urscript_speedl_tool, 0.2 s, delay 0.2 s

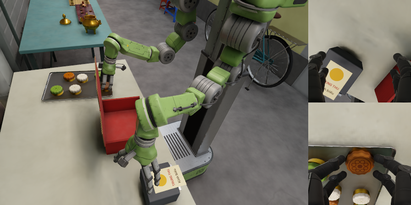R -214 686 832, -23 97 -6, 25 0 -97, 55, tips 18 -35 147, 18 36 146, -18 36 146, -18 -36 147. L -6 583 280, -12 98 -12, -77 -1 64, 126, tips 18 74 147, 18 -74 147, -18 -74 147, -18 74 147. Base. Camera 722, 6 69 72, 100 -9 0

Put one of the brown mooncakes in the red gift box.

speedl(in_tool([0.001, 0.001, 0.004, 0.00, 0.00, 0.00]), a=5) # right
rq_move(185) # right
set_thumb([0.000, 0.027, -0.005]) # right
set_index([0.000, -0.041, -0.009]) # right
set_middle([0.000, -0.032, -0.005]) # right
set_ring([0.000, 0.032, -0.009]) # right
speedl(in_tool([0.000, 0.000, 0.000, 0.00, 0.00, 0.00]), a=5) # left
rq_move(0) # left
set_thumb([0.000, 0.000, 0.000]) # left
set_index([0.000, 0.000, 0.000]) # left
set_middle([0.000, 0.000, 0.000]) # left
set_ring([0.000, 0.000, 0.000]) # left
set_base([0.000, 0.000, 0.00])
